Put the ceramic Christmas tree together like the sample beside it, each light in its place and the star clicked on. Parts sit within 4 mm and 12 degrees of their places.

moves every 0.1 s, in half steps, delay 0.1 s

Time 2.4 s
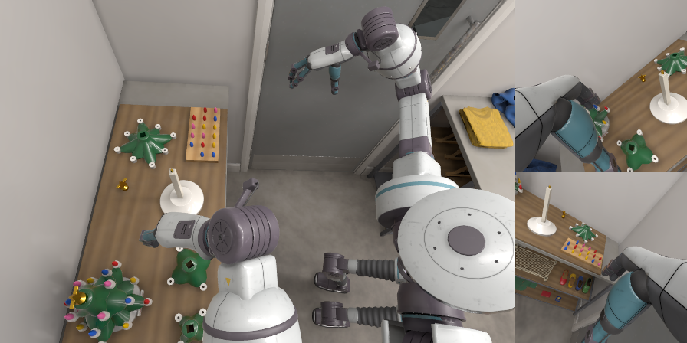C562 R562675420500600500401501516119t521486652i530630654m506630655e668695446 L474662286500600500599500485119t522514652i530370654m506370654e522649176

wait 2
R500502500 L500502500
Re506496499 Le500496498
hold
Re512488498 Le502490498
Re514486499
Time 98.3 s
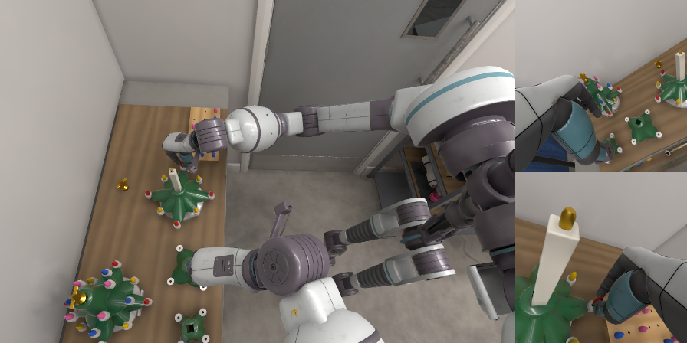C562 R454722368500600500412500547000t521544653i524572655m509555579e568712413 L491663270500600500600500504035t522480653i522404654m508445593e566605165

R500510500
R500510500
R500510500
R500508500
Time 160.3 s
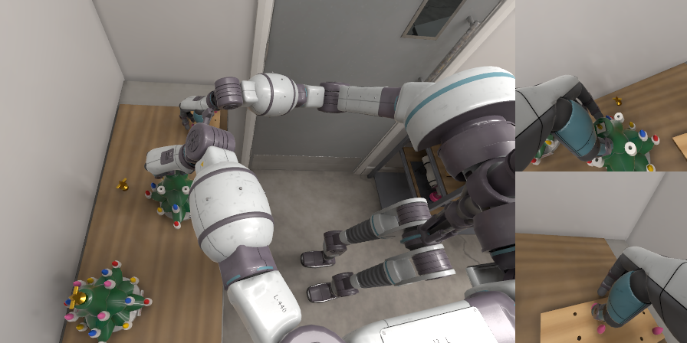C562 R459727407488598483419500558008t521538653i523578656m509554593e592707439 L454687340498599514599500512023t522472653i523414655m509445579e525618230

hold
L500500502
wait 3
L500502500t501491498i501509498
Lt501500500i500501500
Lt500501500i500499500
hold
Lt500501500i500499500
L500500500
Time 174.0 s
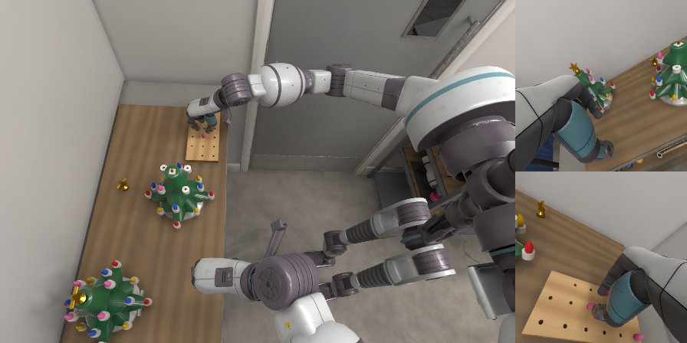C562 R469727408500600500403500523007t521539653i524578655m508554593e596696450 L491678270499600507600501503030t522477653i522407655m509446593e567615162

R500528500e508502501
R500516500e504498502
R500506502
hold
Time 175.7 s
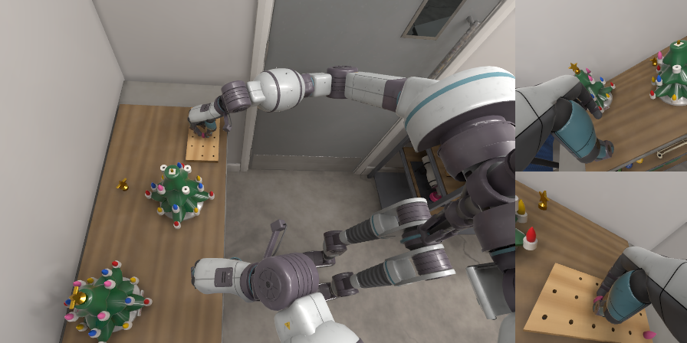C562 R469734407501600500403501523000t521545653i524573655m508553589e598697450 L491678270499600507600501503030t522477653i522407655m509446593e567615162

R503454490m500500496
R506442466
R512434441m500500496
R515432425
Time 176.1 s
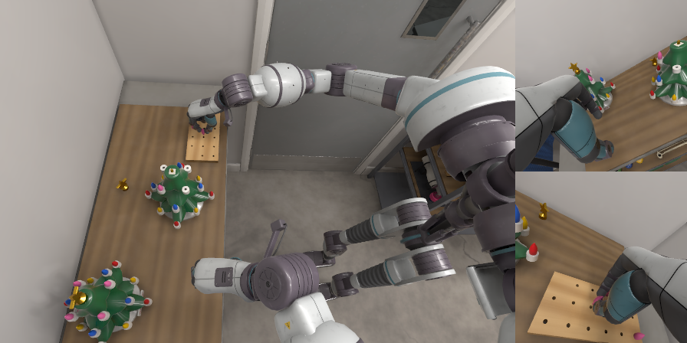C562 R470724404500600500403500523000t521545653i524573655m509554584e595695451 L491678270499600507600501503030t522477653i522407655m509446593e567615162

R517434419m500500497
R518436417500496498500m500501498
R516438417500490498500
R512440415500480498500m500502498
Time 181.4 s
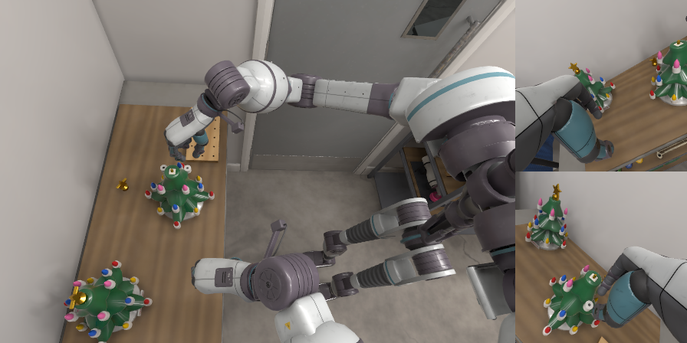C562 R466683355501600495404499472007t521539653i524578655m509554593e560692431 L491678270499600507600501503030t522477653i522407655m509446593e568616162

R494558590494516500500
R494560590494516500500
R492560590494514500500
R488562589494514500500
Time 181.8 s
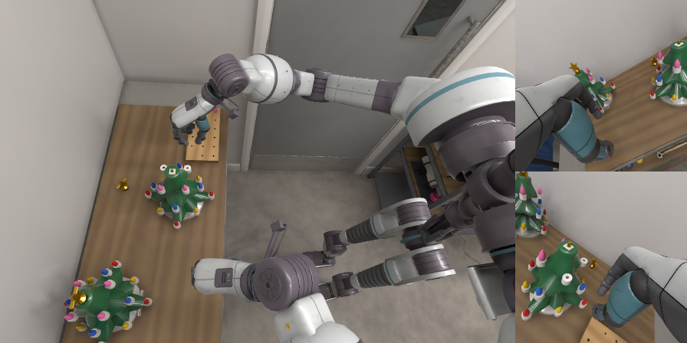C562 R465694372501599490402499482007t521539653i524578655m509554593e575694441 L491678270499600507600501503030t522477653i522407655m509446593e568616162

R486562589496516500500
R486562587496516500500
R486560587494516500500
R486558589494516500500
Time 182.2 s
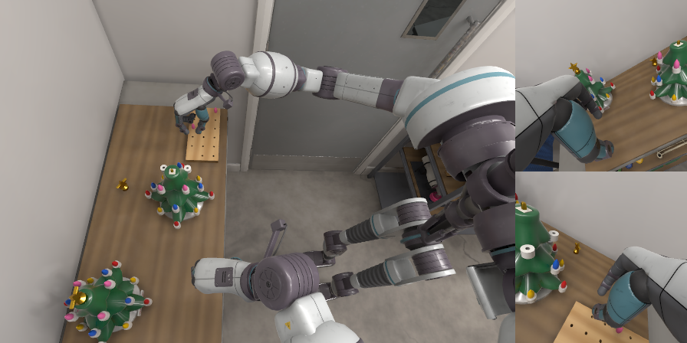C562 R462709393500599485400499494007t521539653i524578655m509554593e586696446 L491678270499600507600501503030t522477653i522407655m509446593e568615162

R486554587494516500500
R487552581496514500500
R490548565496512500500
R493546544498510500500
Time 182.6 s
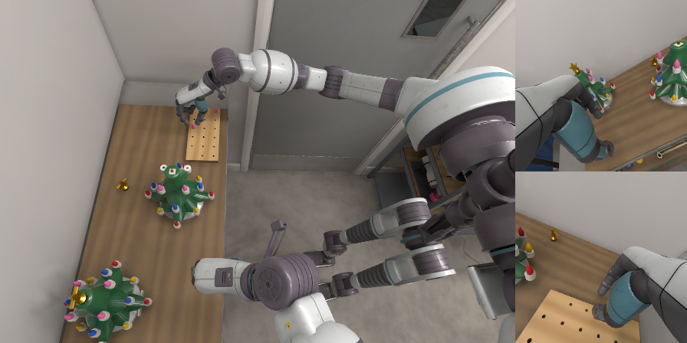C562 R460719410499598480400500504007t521539653i524578655m509554593e593697448 L491678270499600507600501503030t522477653i522407655m509446593e568615162

R497534522
R499514508
R500502502
hold
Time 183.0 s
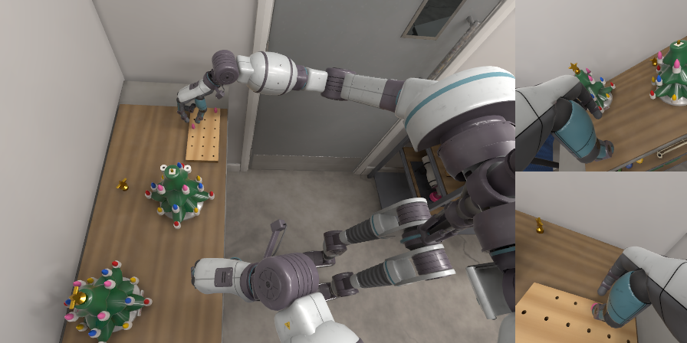C562 R458727418499598479400501510007t521539653i524578655m509554593e595699448 L491678270499600507600501504030t522477653i522407655m509446593e567615162

hold
R500518500
R502534498500502500500
R502540498
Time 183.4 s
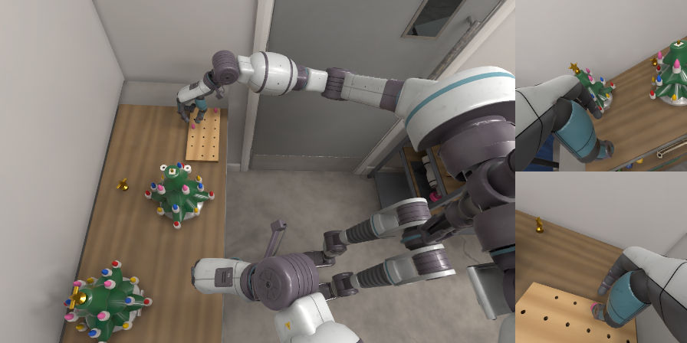C562 R458728418498598479400500510007t521539653i524578655m509554593e595699448 L491678270499600507600501503030t522477653i522407655m509446593e567615162

R500530500
R500516500
hold
hold
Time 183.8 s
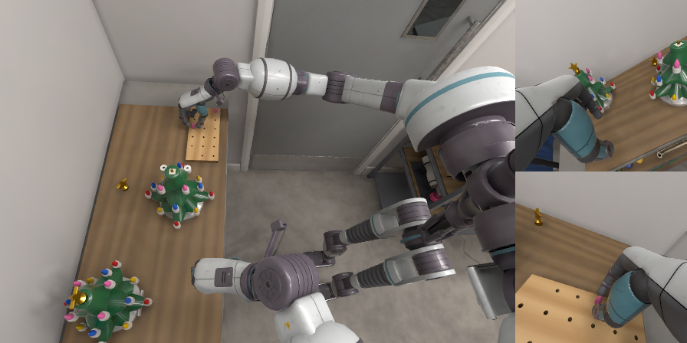C562 R458735418498598479401501511007t521539653i524578655m509554593e597701446 L491678270499600507600501503030t522477653i522407655m509446593e567615162

Ri500498500
Rt500503500i500495500
hold
Rt501503500i501495500
Rt501503500i501495500
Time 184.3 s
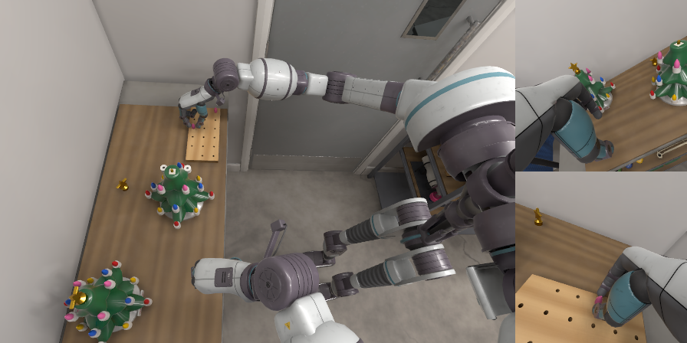C562 R459735418498598479401500511004t521540653i524575655m509554593e597701446 L491678270499600507600501503030t522477653i522407655m509446593e567615162

Ri500499500
Rt500501500i500497499
Rt501505498i501493497m500500497
Rt501509497i502489496m500499496
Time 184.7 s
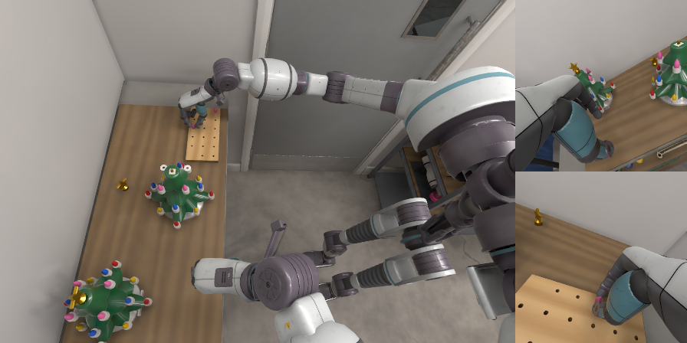C562 R458735418498598479401500511001t521542653i524573655m509554593e597701446 L491678270499600507600501503030t522477653i522407655m509446593e567615162

Rt501510497
R500498500m500500496
R500486500m500500496
R500472500m500500496
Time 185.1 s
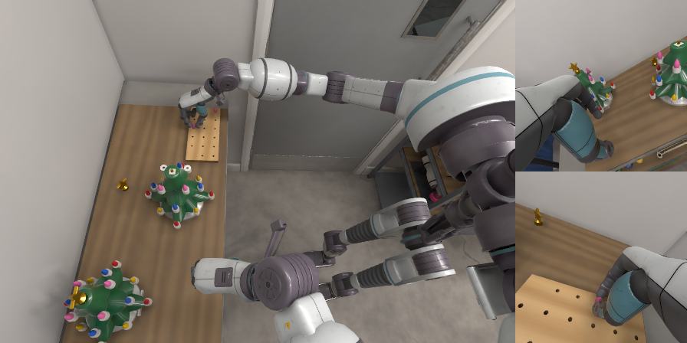C562 R459735418498598479401500511000t521542653i524571654m509553588e597701446 L491678270499600507600501503030t522477653i522407655m509446593e567615162

R498460498500498500500m500500496
R499452492500496500500
R494440470500490500500t501510497m500500496
R488432445500484500500
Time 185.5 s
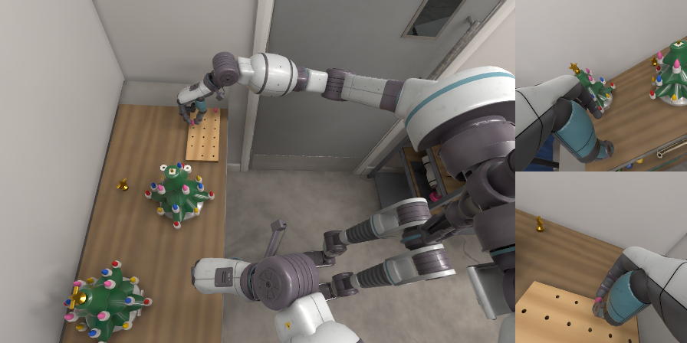C562 R458729418498598479400500510000t521542653i524571654m509554584e595699448 L491678270499600507600501503030t522477653i522407655m509446593e567615162

R483430427500480500500m500501497
R483436419500480498500
R484440415500480498500
R482442413498480500500m500501499
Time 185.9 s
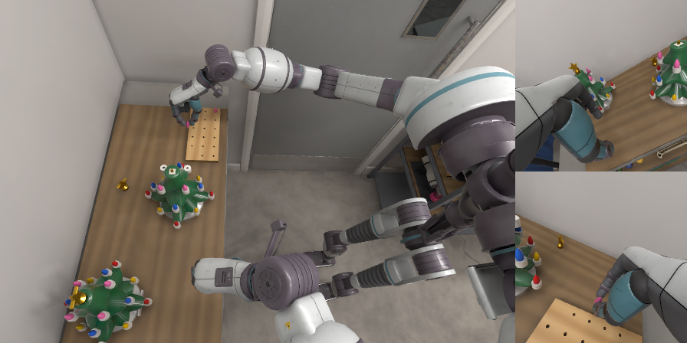C562 R455713403501598480400500496000t521542652i525571654m509555580e585695446 L491678270499600507600501504030t522477653i522407655m509446593e567615162

R482444411498480500500
R482446411500480500500
R480448410500482500500
R480450408498482500500
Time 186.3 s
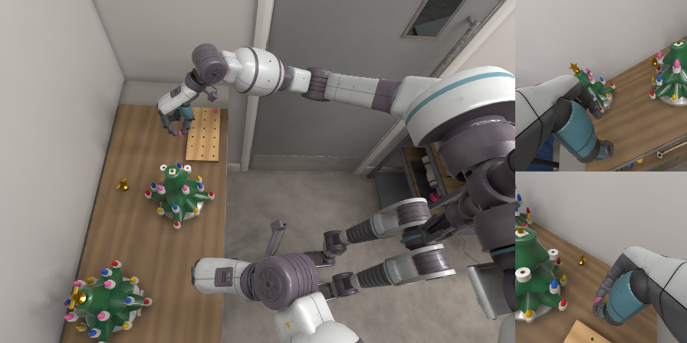C562 R452701384504598480402500481000t521542652i525571654m509556579e572693440 L491678270499600507600501504030t522477653i522407655m509446593e567615162

R480452408498480500500
R482454409500480500500
R484462413500482500500
R483472421500484500500
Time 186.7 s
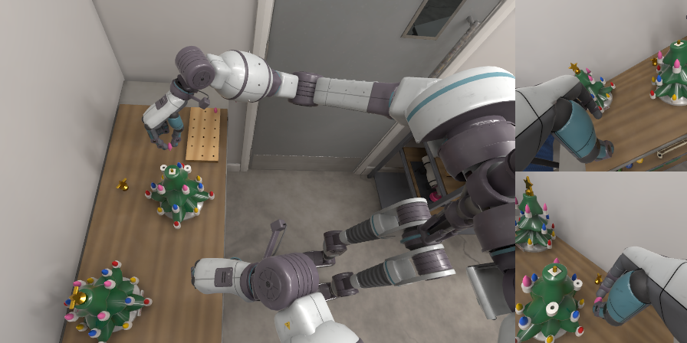C562 R448692367507598480405501469000t521542652i524571654m509556579e558690430 L491678270499600507600501504030t522477653i522407655m509446593e567615162

R488496443498488500500
R492514465498492500500
R497518486
hold
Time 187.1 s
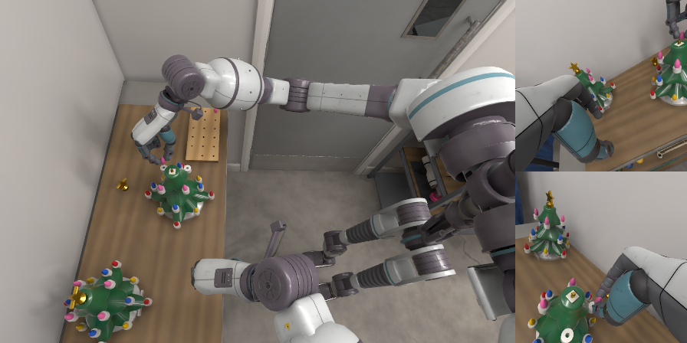C562 R446689351510598481409501459000t521542652i525571654m509556579e551690422 L491679269499600507600501503030t522477653i522407655m509446593e567615162

R500500502500500502500
hold
hold
R500504502
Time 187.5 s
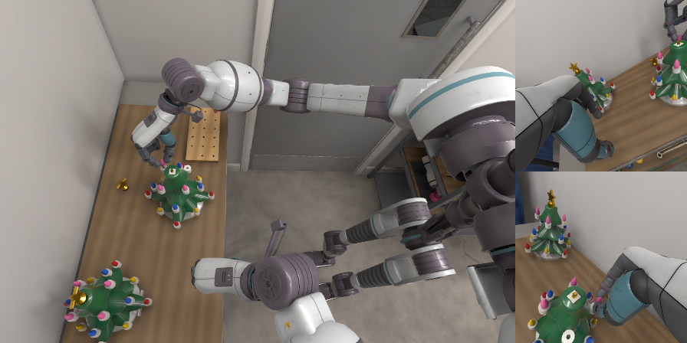C562 R445689351509598481409500458000t521542652i525571654m509556579e551690422 L491678270499600507600501503030t522477653i522407655m509446593e567615162

R500508504
R500510504
R500510502
R500510500t502510497
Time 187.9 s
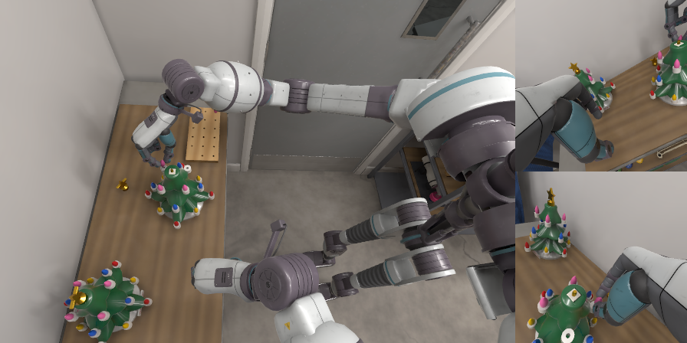C562 R445691351509598481409500458000t521542652i525571654m509556579e551691422 L491678270499600507600501503030t522477653i522407655m509446593e567615162

R500510498
R500510498
R500510500
R500508500
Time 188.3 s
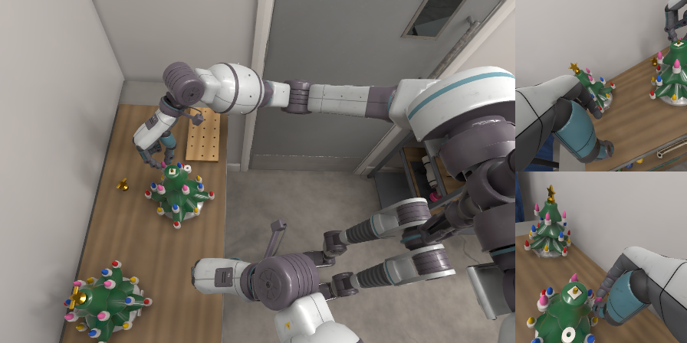C562 R445693351509598481409500458000t521543652i524571654m509556579e552692422 L491678270499600507600501503030t522477653i522407655m509446593e567615162

R500508500
R500506500
hold
hold
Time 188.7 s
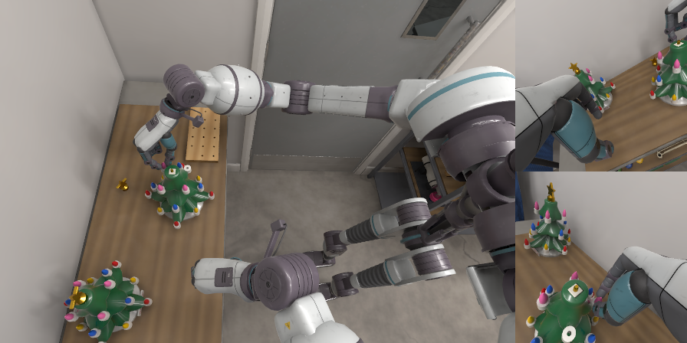C562 R445695351509598481409500458000t521543652i524571654m509556579e553692422 L491678270499600507600501503030t522477653i522407655m509446593e567615162

Rt501505499i500496499
Rt501500500i500499500
Rt500499500i500501500
Rt500499500
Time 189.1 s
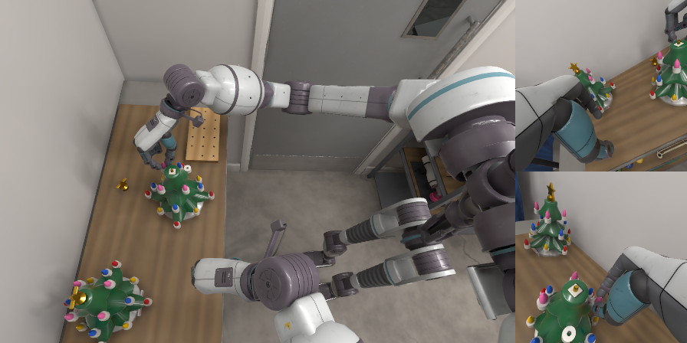C562 R445694351509598481409500458001t521542653i524572655m509556579e553692422 L491678270499600507600501503030t522477653i522407655m509446593e567615162

Rt500499500i500501500
Rt500499500
Rt500498500i500502500
hold
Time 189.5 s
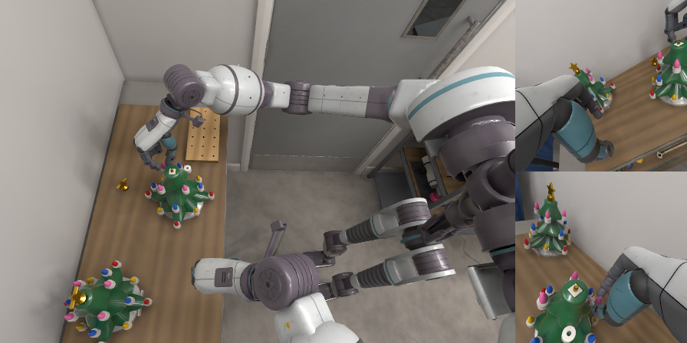C562 R445695351509598481409500458004t521541653i524573655m509556579e553692422 L491678270499600507600501503030t522477653i522407655m509446593e567615162

Rt500499500
Ri499502500m500498504
R500486500i499502500m500497506
R500464500i499502500m500499509
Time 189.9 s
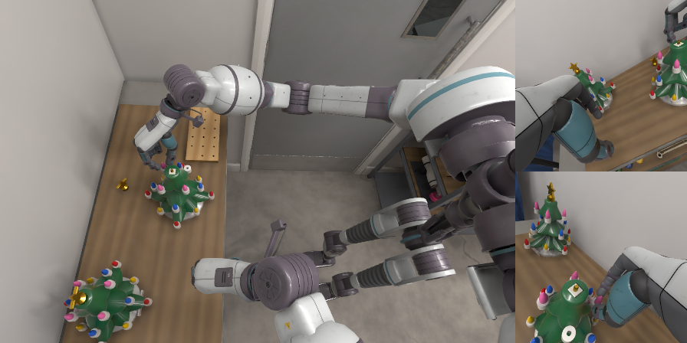C562 R445695351509598481409500458006t521539653i524575655m509556579e553692422 L491678270499600507600501503030t522477653i522407655m509446593e567615162

R507454518498506500500m500500505
R521468551496516500500i500501500m500500503
R533494580494522500500m500500503
R538514595494526500500t500499500
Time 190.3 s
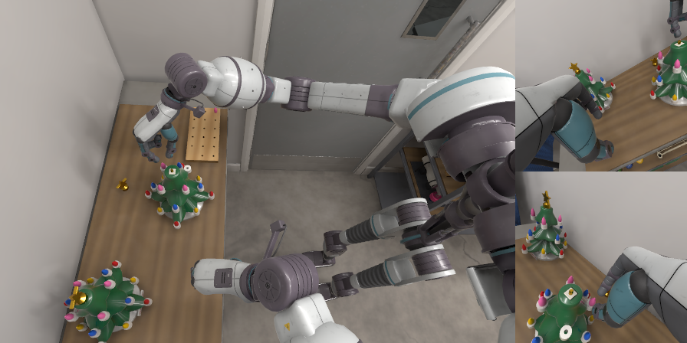C562 R446688354508598480408500461006t521539653i523577655m509553587e554690425 L491678269499600507600501503030t522477653i522407655m509446593e568615162

R539526599492526499500m500500503
R538534597492526499500t500499501m500501503
R538538595494526500500
R538538593494526500500e587518542
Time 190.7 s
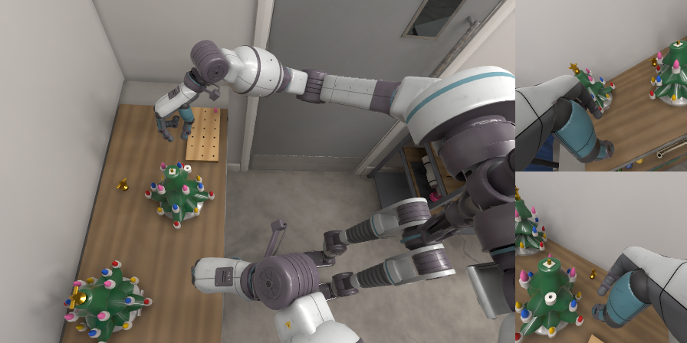C562 R455692377503596473402498482007t521538653i524578655m509553591e571693438 L491678270499600507600501503030t522477653i522407655m509446593e568616162

R538538593494526500500
R538540593494528500500
R538542593494528500500
R538544593494526500500
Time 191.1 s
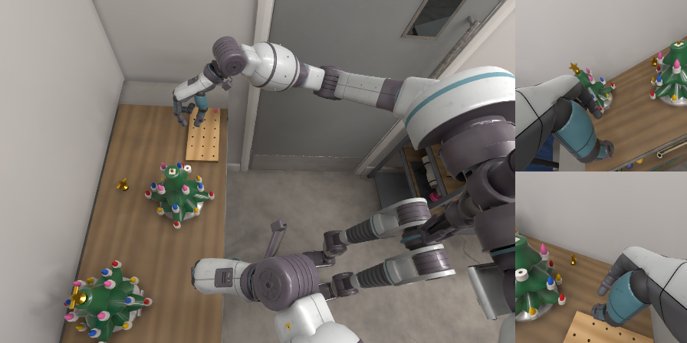C562 R462699394498595469400498499008t521538654i524578655m509554593e589697447 L491678270499600507600501503030t522477653i522407655m509446593e568615162

R538544593494526500500
R538544591494528500500
R536546591494528500500
R536550589494526500500
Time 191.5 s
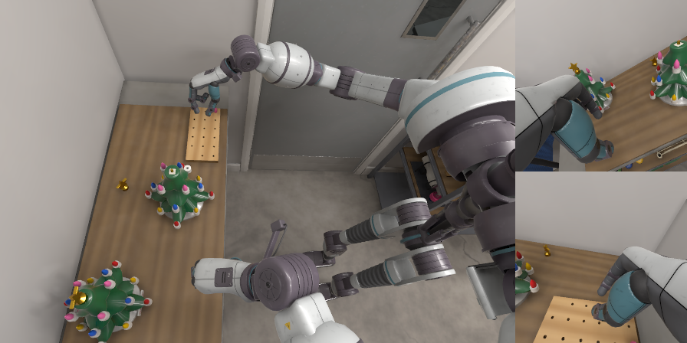C562 R470709416490593464403498523008t521538654i524578655m509554593e607700451 L491678270499600507600501503030t522477653i522407655m509446593e568615162

R534552584494526500500
R533554578496524500500
R526552560496520500500
R516550535498516500500
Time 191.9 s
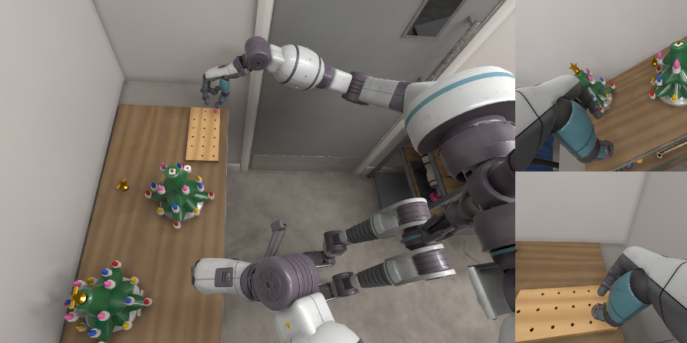C562 R478720435483591462409500541008t521538654i524578655m509554593e621705449 L491678270499600507600501503030t522477653i522407655m509446593e568615162

R507538516500510500500
R502520504
hold
hold
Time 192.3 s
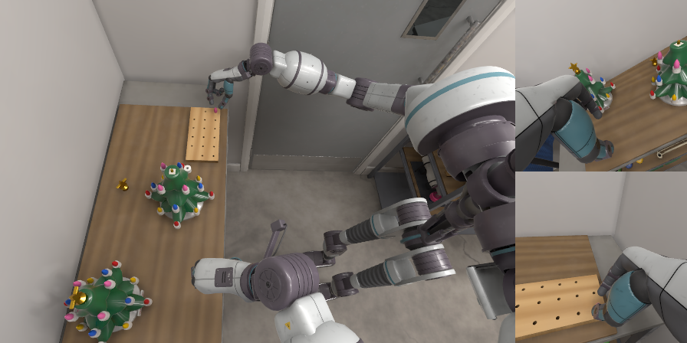C562 R480728440480591462412500548008t521538654i524578655m509554593e625708446 L491678270499600507600501503030t522477653i522407655m509446593e568615162

hold
R498516500
R498532500
R498538500
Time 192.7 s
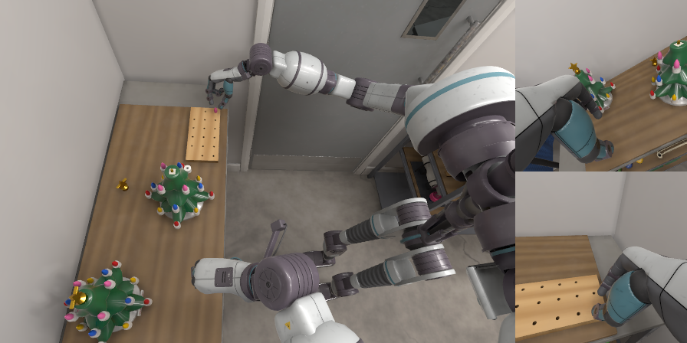C562 R480729440480591463412500548008t521538654i524578655m509554593e625709446 L491678270499600507600501503030t522477653i522407655m509446593e568615162

R498530500 L500500500
R500516500
R502506500
hold
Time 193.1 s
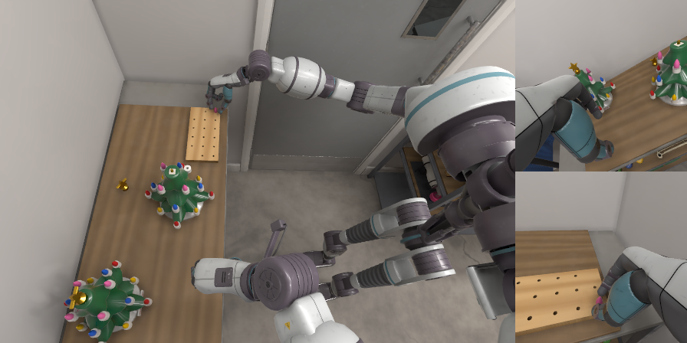C562 R479735440480591463412501547008t521538654i524578655m509554593e626710444 L491678270499600507600501503030t522477653i522407655m509446593e568615162

R500500500
Rt500503500i500499500
Rt500506499i500496500
Rt500506499
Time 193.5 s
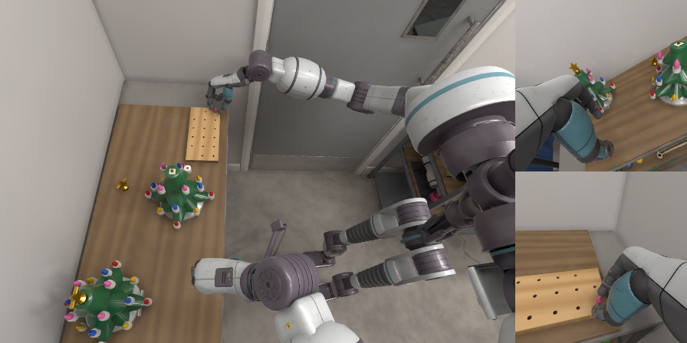C562 R480735440480591463412500548006t521539654i524577655m509554593e626710444 L491678270499600507600501503030t522477653i522407655m509446593e568615162

Rt500505500i500495500
Ri500495500
Rt500501499i500498499
Rt501505498i501494498m500500498
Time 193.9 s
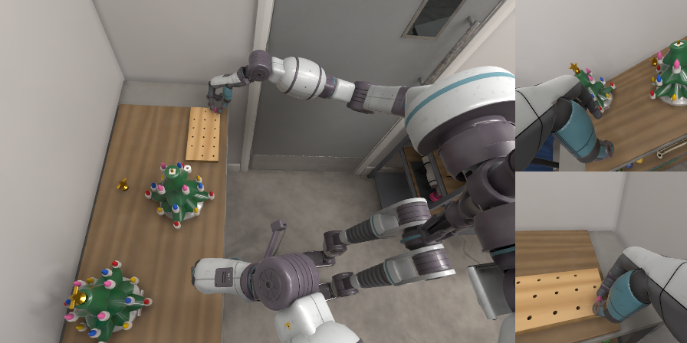C562 R480735440480591463412500548000t521543654i524574655m509554593e626710444 L491678270499600507600501503030t522477653i522407655m509446593e568615162

Rt501510496i501491496m500499496
R500498500
R500486500t501510497i501490497m500500496
R500470500m500500496
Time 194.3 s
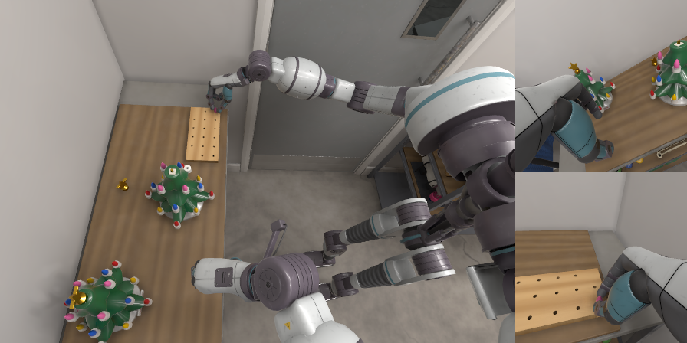C562 R480735440480591463412500548000t521544652i524573654m509553589e626710444 L491678270499600507600501503030t522477653i522407655m509446593e568615162

R498456496m500500496
R497448486m500500496
R493440457
R487436431t502510497m500500496
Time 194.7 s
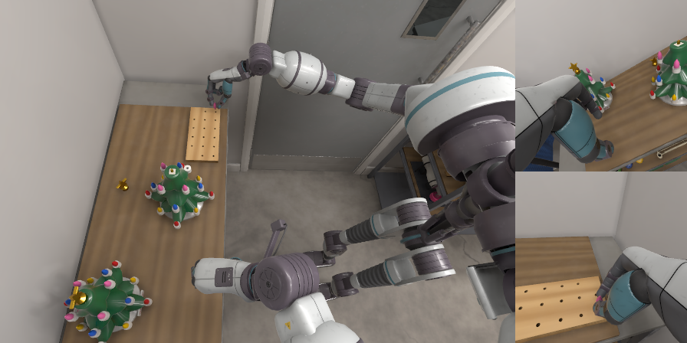C562 R479725438480591463412500548000t521544653i524572655m509554584e624708446 L491678270499600507600501503030t522477653i522407655m509446593e568615162

R482438413
R482442407
R482448403m500501498
R483450403
